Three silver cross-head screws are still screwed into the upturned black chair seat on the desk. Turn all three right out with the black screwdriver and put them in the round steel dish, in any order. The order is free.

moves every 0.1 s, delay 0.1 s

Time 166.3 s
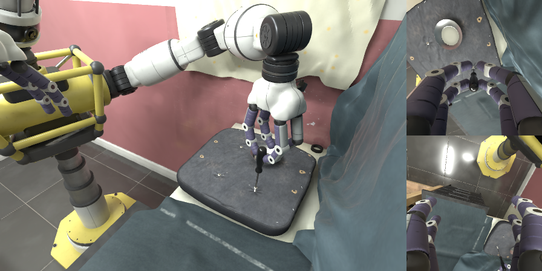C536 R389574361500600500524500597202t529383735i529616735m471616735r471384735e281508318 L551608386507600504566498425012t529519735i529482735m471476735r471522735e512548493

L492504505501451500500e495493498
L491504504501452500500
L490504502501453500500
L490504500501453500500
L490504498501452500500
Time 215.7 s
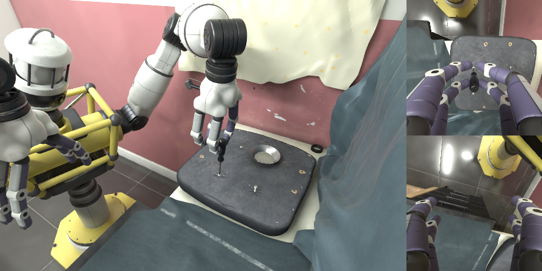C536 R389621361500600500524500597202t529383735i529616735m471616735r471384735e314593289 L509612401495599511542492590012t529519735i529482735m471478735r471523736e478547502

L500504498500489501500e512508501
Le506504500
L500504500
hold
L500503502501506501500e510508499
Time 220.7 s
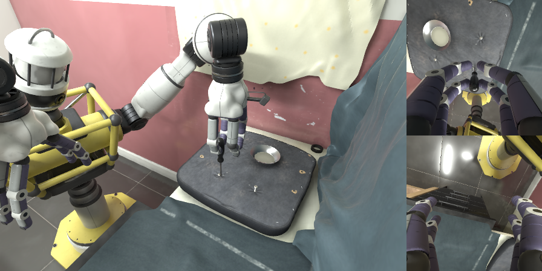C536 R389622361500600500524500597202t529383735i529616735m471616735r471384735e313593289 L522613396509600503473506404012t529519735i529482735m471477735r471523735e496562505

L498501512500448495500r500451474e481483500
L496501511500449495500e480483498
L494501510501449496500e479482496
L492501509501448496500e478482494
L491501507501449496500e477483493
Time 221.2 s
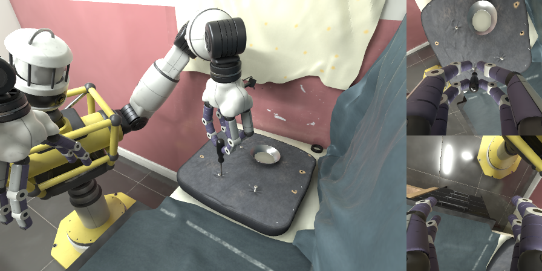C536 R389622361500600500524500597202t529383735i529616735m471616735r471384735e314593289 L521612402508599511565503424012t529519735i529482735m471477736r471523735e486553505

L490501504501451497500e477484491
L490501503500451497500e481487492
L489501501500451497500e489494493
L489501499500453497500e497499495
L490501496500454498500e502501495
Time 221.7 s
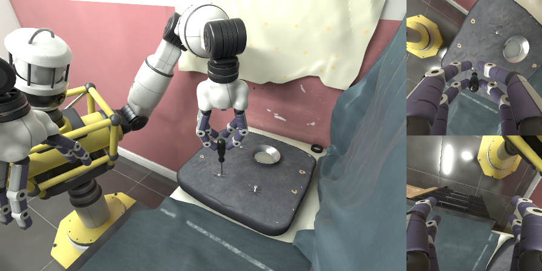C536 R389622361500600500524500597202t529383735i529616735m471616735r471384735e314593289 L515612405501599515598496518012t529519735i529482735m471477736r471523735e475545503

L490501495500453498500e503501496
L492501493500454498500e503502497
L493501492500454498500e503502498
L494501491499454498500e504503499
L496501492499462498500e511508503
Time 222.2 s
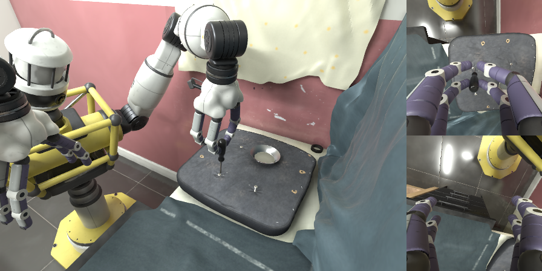C536 R390622361500600500524500597202t529383735i529616735m471616735r471384735e313592289 L510612402495599513553491584012t529519735i529482735m471477736r471523735e475545501

L498501493499470499500e519513505
L500501496499482500500e516511504
Le509506503
hold
hold
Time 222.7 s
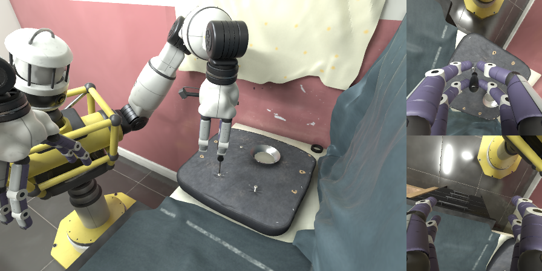C536 R389621361500600500524500597202t529383735i529616735m471616735r471384735e313593289 L509613399493599509510491599012t529519735i529482735m471477736r471523735e481549502

hold
L500498502500512501500e519515502
L501496505500525502500e535528503
L505498508500538503500e532527501
L506498510501547504500e523521500
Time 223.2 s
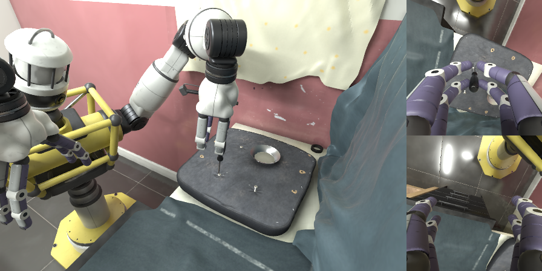C536 R390622361500600500524500597202t529383735i529616735m471616735r471384735e313593289 L509612400494599511528491596012t529519735i529482735m471477736r471523735e488554503

L506499509501550504500e518516498
L509500507501550504500e516515497
L509500505502548504500e514514496
L509500504502543503500e508508496
L509500502501541502500e504504498
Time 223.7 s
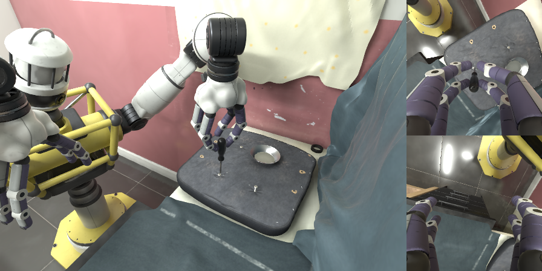C536 R390622361500600500524500597202t529383735i529616735m471616735r471384735e313592289 L514611404499599515596496529012t529519735i529482735m471477736r471523735e499565503

L509500500501542502500e506507498
L510500498501545503500e508509498
L510500497501547503500e508509498
L509500496501545502500e507508499
L509500494500547502500e508509499
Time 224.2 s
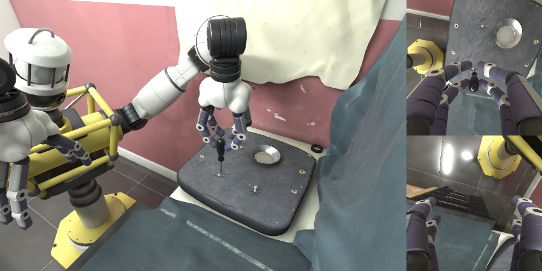C536 R389622361500600500524500597202t529383735i529616735m471616735r471384735e313592289 L519611404506599514585502447012t529519735i529482735m471477736r471523735e503569502

L507501492500547503500e509511498
L506501491501547503500e509512497
L504501489501549503500e509512496
L502501489500549503500e509512497
L499501490500548503500e509512497
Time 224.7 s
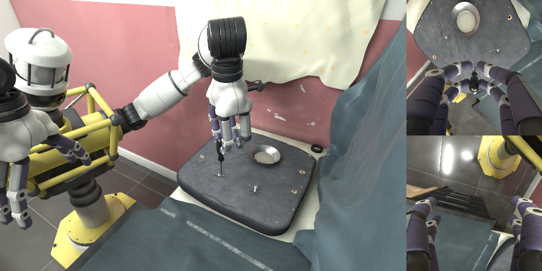C536 R389621361500600500524500597202t529383735i529616735m471616735r471384735e313592289 L523611398510599507509506401012t529519735i529482735m471477736r471523735e508576500

L497501490500548503500e508512496
L496501490500547503500e508512495
L495501491500548503500e508512495
L493501492501548504500e506510494
L491500494501547504500e504507495
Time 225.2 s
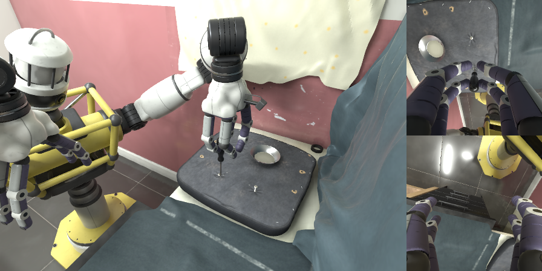C536 R390622361500600500524500597202t529383735i529616735m471616735r471384735e313593289 L521612393508600500432506427012t529519735i529482735m471477736r471523735e512581498

L490501495501548504500e503505496
L490500498500547504500e502503498
L489500500501546504500e500501499
L490501501501546504500e498498499
L490500503501546504500e496494500
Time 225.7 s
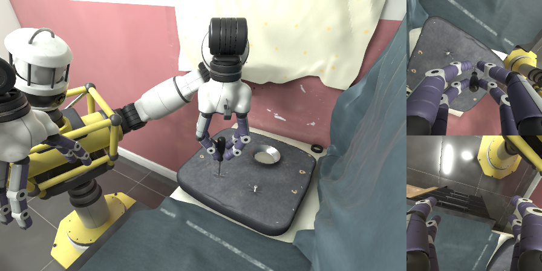C536 R390622361500600500524500597202t529383735i529616735m471616735r471384735e313593289 L515612391500600498401500510012t529519735i529482735m471477736r471523735e513584497

L491499505501547504500e495492502
L492500505501541503500e495492502
L494501505501534502500e496494501
L498503502500513501500e497495503
L502504499500490499500
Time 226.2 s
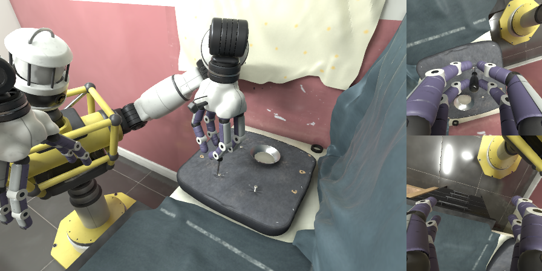C536 R389622361500600500524500597202t529383735i529616735m471616735r471384735e313593289 L510612394494600502438494579012t529519735i529482735m471477736r471523735e511581497

L505502496500469497500
L508502493500455497500e492489507
L511502494499450497500e490486509
L512502497498448496500e491487511
L512501499498448495500e491487511
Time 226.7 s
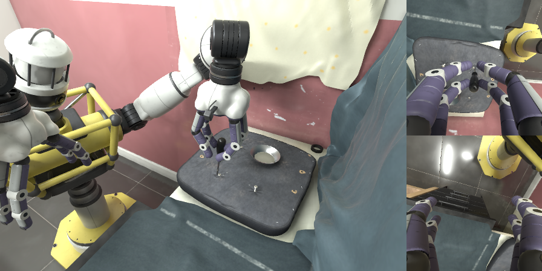C536 R389622361500600500524500597202t529383735i529616735m471616735r471384735e314593289 L513613391496600501406497534012t529519735i529482735m471477736r471523735e508575499

L512501501498449495500e490486511
L512501503498448495500e489485510
L511501506498449495500e489486511
L510501507499450495500e487485509
L507500509499450494500e486484508
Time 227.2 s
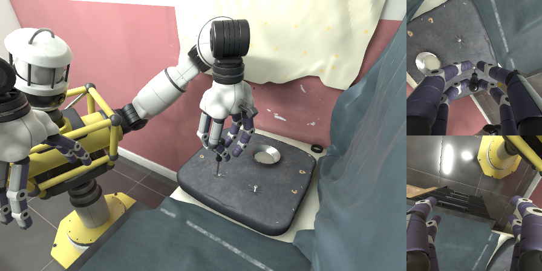C536 R390622361500600500524500597202t529383735i529616735m471616735r471384735e314593289 L520613393505600501427504432012t529519735i529482735m471477736r471523735e500566503

L506500510499449494500e485484507
L504500511499449494500e483483506
L502501511499449495500e482483504
L499501511500449495500e481483503
L497501512500449495500e481482501
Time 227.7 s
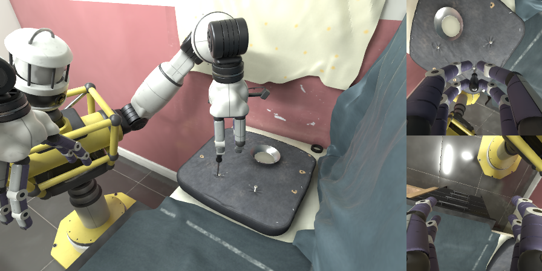C536 R389622361500600500524500597202t529383735i529616735m471616735r471384735e314593289 L522612398509599506506506400012t529519735i529482735m471477736r471523735e493559505

L495501511500450495500e479482499
L493501509501451495500e478483497
L492501507501449495500e477483494
L490501506501450496500e476483493
L489501504501452496500
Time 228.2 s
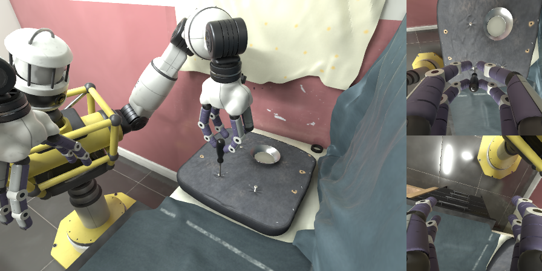C536 R389622361500600500524500597202t529383735i529616735m471616735r471384735e314593289 L519612404505599513590501457012t529519735i529482735m471477736r471523735e480548504

L489501501501452496500e485490492
L490502500501454497500e495496494
L490501498501455497500e500500496
L490502496501453497500e502502496
L491501494500454498500e502502496
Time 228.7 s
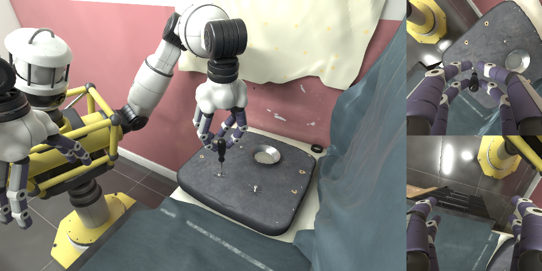C536 R389621361500600500524500597202t529383735i529616735m471616735r471384735e313593289 L513612405500599515593495537012t529519735i529482735m471477736r471523735e476545503

L493501492499453498500e502502497
L494501491499454498500e503502498
L495501491500458498500e508505500
L497501492499466498500e517511503
L499501495499477499500e518512505
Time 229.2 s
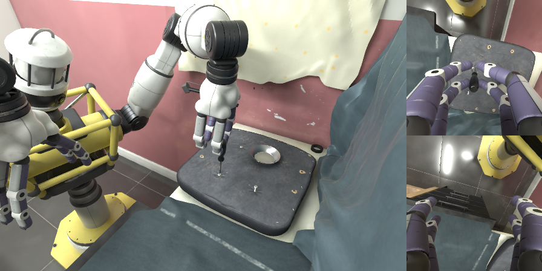C536 R389621361500600500524500597202t529383735i529616735m471616735r471384735e313593289 L509613400494599511525491596012t529519735i529482735m471477736r471523735e478547502

L500501498499490501500e511508503
hold
hold
hold
hold
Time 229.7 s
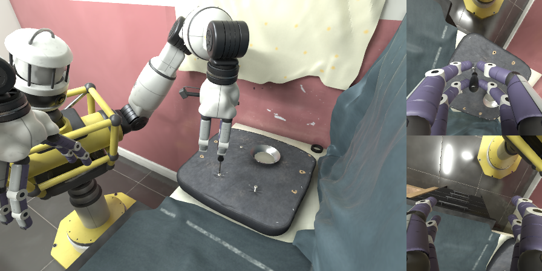C536 R390622361500600500524500597202t529383735i529616735m471616735r471384735e314593289 L509613399493599509510491599012t529519735i529482735m471477736r471523735e481549502

L500496500e504502501
L500492501500502500500e509506501
L500490503500512501500e521516501
L502491505500524502500e532526500
L506496508500537503500e530526499
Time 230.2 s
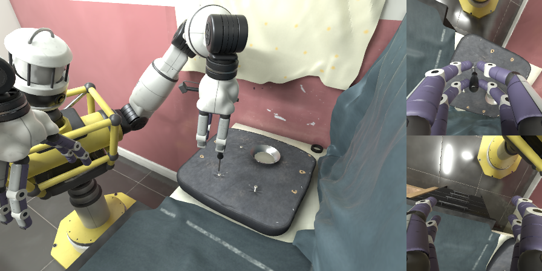C536 R389621361500600500524500597202t529383735i529616735m471616735r471384735e313592289 L509609399494599510523492597012t529519735i529482735m471477736r471523735e485552502

L506498510501547504500
L506499510502549504500
L508500508502548504500
L510500506502547503500e508509497
L510500503501545503500e501501499
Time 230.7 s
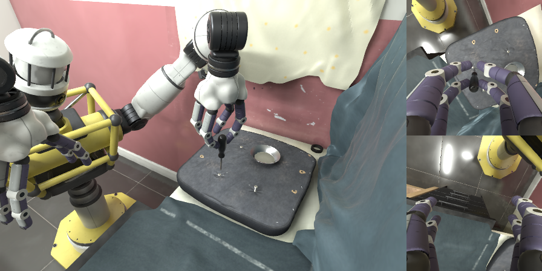C536 R390622361500600500524500597202t529383735i529616735m471616735r471384735e313593289 L513608404498599514589495546012t529519735i529482735m471477736r471523735e498563502

L509500502501545503500e499499500
L510500501501545502500e501501500
L511501499501546502500e504504500
L511500497501547502500e506506499
L510499495501547502500e507507499
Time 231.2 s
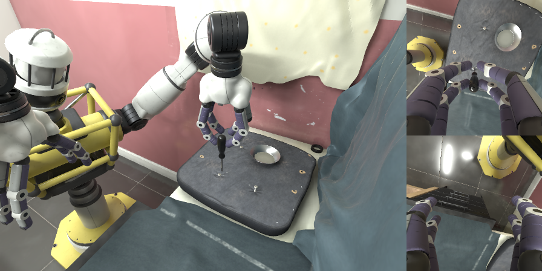C536 R390622361500600500524500597202t529383735i529616735m471616735r471384735e313593289 L519608405505599515592501461012t529519735i529482735m471477736r471523735e499565503

L509500493500548503500e509510499
L507501492500549503500e510512499
L506501492500547503500e510512499
L504501490500548503500e510512498
L502500490500548503500e509511497
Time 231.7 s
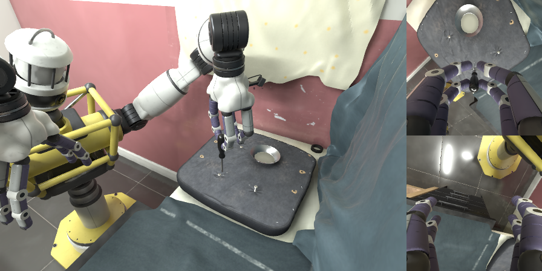C536 R389621361500600500524500597202t529383735i529616735m471616735r471384735e313593289 L523608400509599507516506401012t529519735i529482735m471477736r471523735e505572501

L500502489500549503500e509512496
L498501490500548503500e509512496
L496501491500547503500e509512495
L494500492500548503500e508511495
L493501493501547503500e506509495
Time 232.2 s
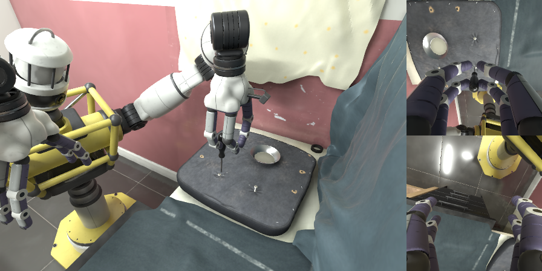C536 R389621361500600500524500597202t529383735i529616735m471616735r471384735e313593289 L522609395507600501437505423012t529519735i529482735m471477736r471523735e509578499

L492501494501548503500e504506496
L491500496500548504500e502503498
L490500498500548504500e501502499
L490501500501548504500e500501499
L490500502501547504500e497496501
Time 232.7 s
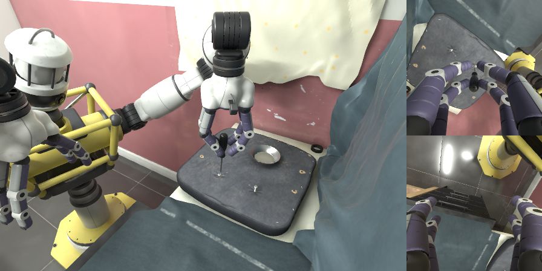C536 R390622361500600500524500597202t529383735i529616735m471616735r471384735e313593289 L517609392500600498400500504012t529519735i529482735m471477736r471523735e511581498

L491499504501546503500e495493501
L491499505501546503500e495493502
L493500505501539503500e495492502
L495499505501529502500e494491502
L498499503500516502500e496495501
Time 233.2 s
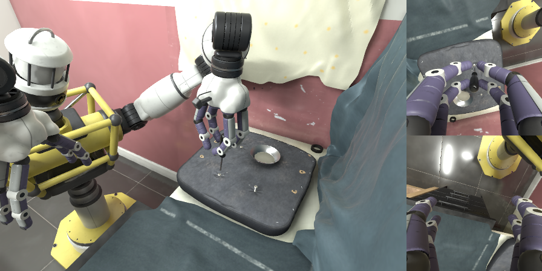C536 R389621361500600500524500597202t529383735i529616735m471616735r471384735e313592289 L512609395494600502438494578012t529519735i529482735m471477736r471523735e509577499

hold
hold
hold
hold
hold
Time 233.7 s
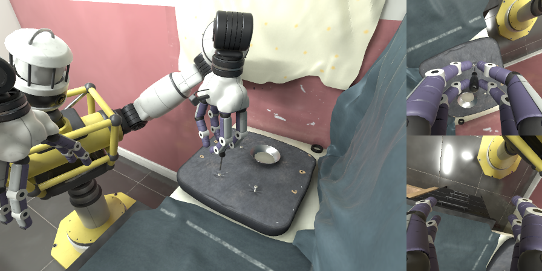C536 R389621361500600500524500597202t529383735i529616735m471616735r471384735e313593289 L512609395493600503442494581012t529519735i529482735m471477736r471523735e508577499

hold
hold
L497500499500500498500
L495501497499500497500
L494501497499500497500
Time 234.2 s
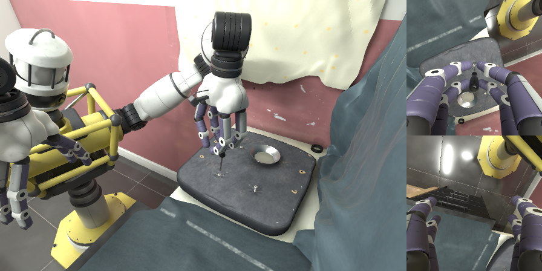C536 R389622361500600500524500597202t529383735i529616735m471616735r471384735e314593289 L511609395495600502441496581012t529519735i529482735m471477736r471523735e508576499

L495502497499500498500
L497503498499500499500
L499503499
L500502500500500500500
hold
